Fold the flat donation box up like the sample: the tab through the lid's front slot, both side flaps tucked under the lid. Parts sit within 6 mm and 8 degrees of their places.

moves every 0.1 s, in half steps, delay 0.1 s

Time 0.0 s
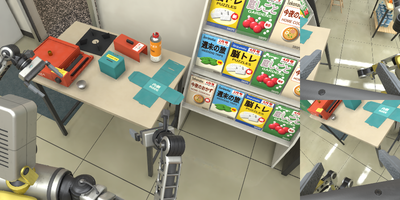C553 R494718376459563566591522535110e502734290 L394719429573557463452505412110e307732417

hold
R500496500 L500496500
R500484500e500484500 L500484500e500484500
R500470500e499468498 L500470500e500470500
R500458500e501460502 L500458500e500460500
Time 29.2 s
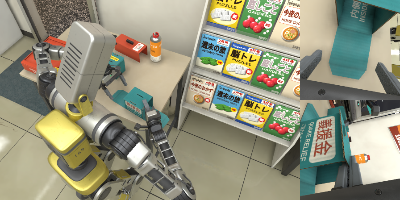C553 R490768446466499594498400498001e529758326 L455783472540587470441500419108e361728495

hold
hold
L500524497500500500494
L500548497
L500544497
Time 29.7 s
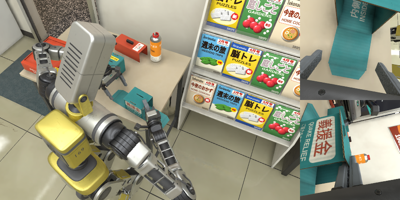C553 R490768446466499594498400498001e529758326 L455784471540587471442500419102e361729495

L500526500
L500512500
hold
L500504500500502500500
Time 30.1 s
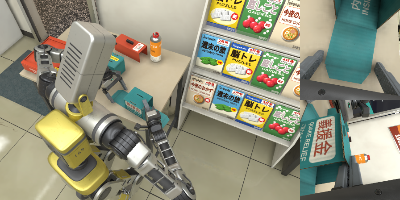C553 R490768446466499594498400498001e529758326 L455791471541586471442500419102e361731494

R502502499500500500500 L500504500500502500486
hold
hold
hold
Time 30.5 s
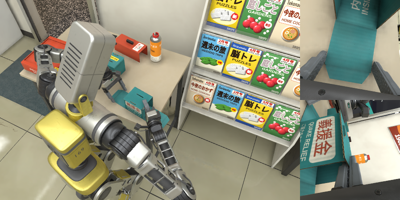C553 R490768446466499594499400498001e529758326 L455791471541586470441500419091e361732494

L500498500
L500486500500500500496
L503470497499500498500
L506456495497500497500
L512450490
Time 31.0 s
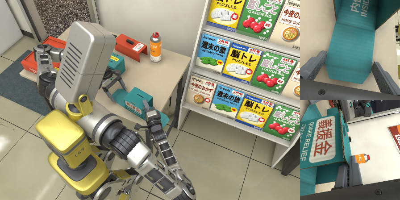C553 R490768446466499594499400498001e529758326 L455788471541586470441500419091e361731494

L520446486499500496500
R501504502 L528448480498500494500
L534454475496500495500
L538462471496500495500
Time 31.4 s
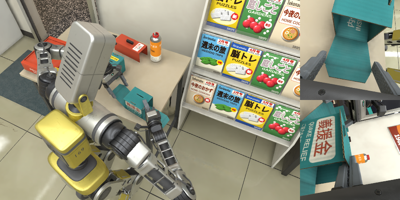C553 R490768446466498594499400498001e529758326 L459777468543585469441500419091e364729496

L542468469496500495500
L534480475498502494510
L515492487499502496506
L503498497499502498500
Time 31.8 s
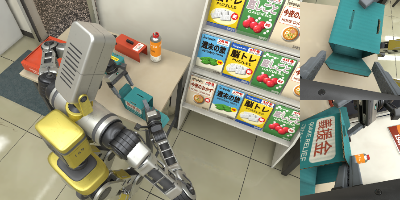C553 R490768446466498594499400498001e529758326 L467770462545583468442500419102e372729499

hold
L481496515500504497500
L448488540503508495500
L420492557506514492468
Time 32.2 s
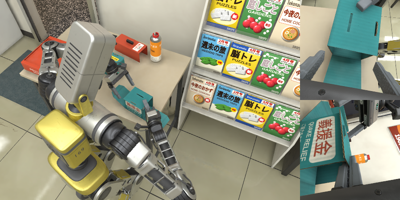C553 R490768446466499594499400498001e529758326 L466769463546582467440501420098e370729498

L410510558510520490500
L420536550514526489478
L436560539517530489500
L456570525517530489500
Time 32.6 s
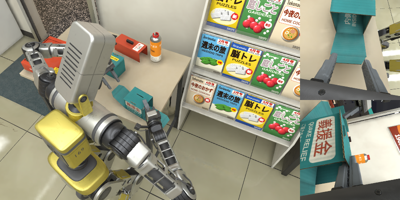C553 R490768446466499594499400498001e529758326 L448771475547581466430511429046e350724489

L478568511517530489500
L499550496518530488500
L520526481517528489500e519508513
L529496476515526490500e524506517
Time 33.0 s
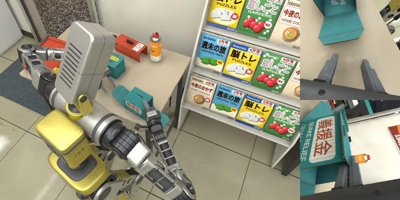C553 R490768446466499594499400498001e529758326 L442785478547581466418526449046e347725487

L532466476514526486500
L531450475509520485500
L537442472500510487500
L538446471492502491500
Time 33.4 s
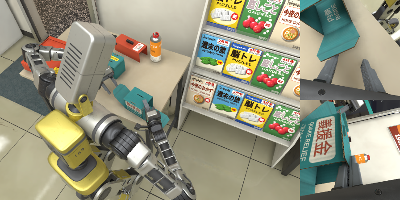C553 R490768446466499594499400498001e529758326 L449780472549580465414538467046e351726490

L538452471491500489500
L540462473492500491500
L542472473
L541482471
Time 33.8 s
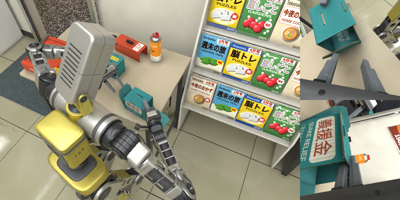C553 R490768446466499594499400498001e529758326 L457769466554574461416543466046e356727493

L538490471
L532498476
L523502484
L515506490
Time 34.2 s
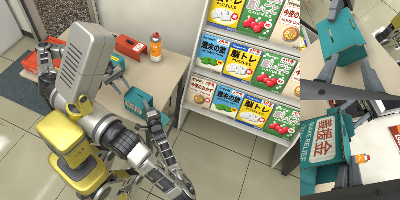C553 R490768446466499594499400498001e529758326 L466767460554574460416543466046e365729496

L511508491
L488506510501500502500
L448500537504500505500
L419508559505500506500
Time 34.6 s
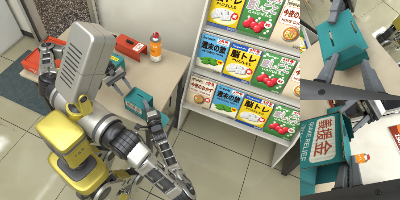C553 R490768446466499594499400498001e529758326 L467767460554574461416543466046e366730497

L414524562504500505500
L436528548503500503500
L471516521
L494504505
